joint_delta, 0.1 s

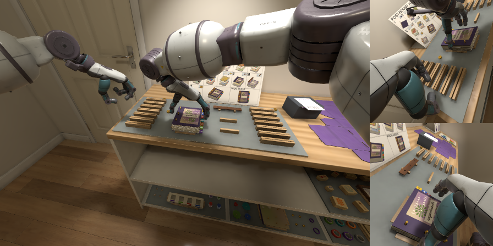R joints 145 -1 -113 74 -83 107 -20, 791 97 65, 9 -1 -100, -1 -100 0, 119, tips 22 -21 148, 30 137 149, 6 138 151. L joints 139 74 -94 103 103 -60 -12, 742 388 121, -1 0 -100, -77 64 0, 16, tips 24 -33 133, 26 -84 135, 8 -55 93. Torso joints 271. Base. Camera 266 16 413, 78 15 -61, 18 -98 0

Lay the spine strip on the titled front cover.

R511506504504497502481499t499500499i500500500m500500500 L500500500500500500500499t500500500i500500500m500500500 B500500500
